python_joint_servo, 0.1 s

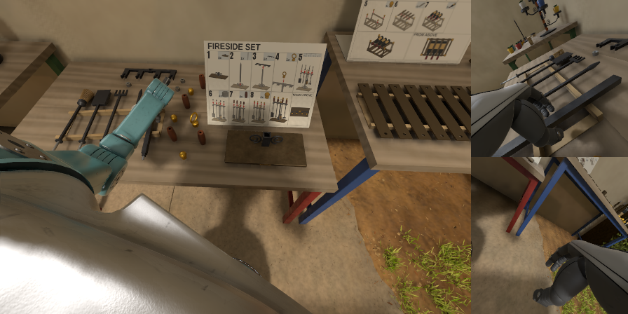R joints -60 33 10 102 18 5 17, 100 -419 560, -1 0 -100, 100 -1 -1, 50, tips 15 14 125, 21 80 125, 4 79 125. L joints 23 32 8 76 -10 -93 115, 430 607 659, 21 15 -97, 58 -81 0, 36, tips 15 -22 124, 21 -72 125, 4 -72 125. Torso joints 207. Base. Head 33 59. Camera 169 37 1245, 44 28 -85, 54 -84 0
right.servo_j([-1.048, 0.582, 0.168, 1.773, 0.305, 0.080, 0.304])
right.gripper.move(0.050)
right.move_thumb(0.015, 0.014, 0.125)
right.move_index(0.021, 0.080, 0.125)
right.move_middle(0.004, 0.079, 0.125)
left.servo_j([0.397, 0.560, 0.133, 1.323, -0.172, -1.628, 2.008])
left.gripper.move(0.036)
left.move_thumb(0.015, -0.022, 0.124)
left.move_index(0.021, -0.072, 0.125)
left.move_middle(0.004, -0.072, 0.125)
torso.move(0.207)
base.move(0.000, 0.000, 0.000)
head.move(0.572, 1.024)

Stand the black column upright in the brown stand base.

right.move_index(0.021, 0.080, 0.126)
right.move_middle(0.004, 0.080, 0.125)
left.servo_j([0.396, 0.560, 0.134, 1.325, -0.172, -1.629, 2.008])
left.gripper.move(0.031)
left.move_thumb(0.015, -0.025, 0.124)
left.move_index(0.021, -0.069, 0.125)
left.move_middle(0.004, -0.068, 0.125)
